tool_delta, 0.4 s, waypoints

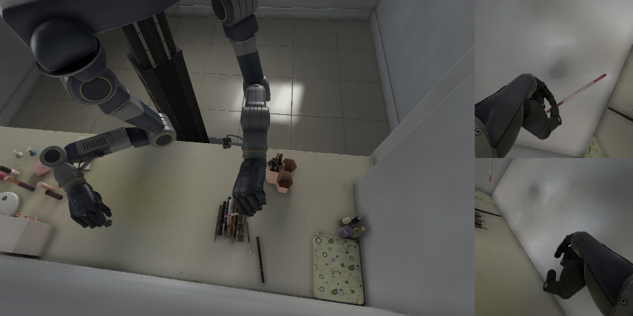R -415 706 159, 36 82 -45, 50 -58 -64, 14, tips 17 26 106, 17 68 108, 7 43 74, -10 40 66, -22 39 59. L 16 607 152, 34 68 -65, 54 42 73, 0, tips 18 -38 107, 19 -52 108, 7 -45 63, -11 -43 56, -22 -42 51. Camera 841, -5 89 45, 100 5 0

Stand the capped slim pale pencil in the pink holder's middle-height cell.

R500499500500500500501t500500500i500500500m500500500r500500500l500500500 L428578500535495539500t504488494i503512491m500500501r500500500l500500500
